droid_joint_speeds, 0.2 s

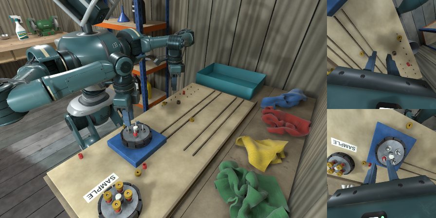R joints 98 37 -85 114 -81 96 44, 389 -111 173, 0 1 -100, -55 83 0, 28. L joints 95 60 -82 129 100 -97 115, 342 215 165, 0 -1 -100, -71 71 -1, 28. Torso joints 356. Base. Camera 822 -421 567, -54 63 -56, 76 65 -1

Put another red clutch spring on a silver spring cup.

[-0.20, -0.03, -0.23, -0.73, -0.31, -0.21, 0.62, 0.74, -0.01, 0.02, -0.01, 0.03, -0.02, 0.02, 0.00, 0.74, 0.008, 0.000, 0.000, 0.00]
